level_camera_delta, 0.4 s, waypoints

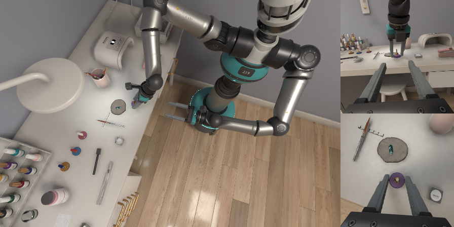R -142 761 350, -47 88 0, 3 1 100, 39. L 31 737 308, -97 1 25, 25 0 97, 54. Camera 785, 5 93 36, 100 -5 0

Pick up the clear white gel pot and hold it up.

R484506502500512500495 L501500499
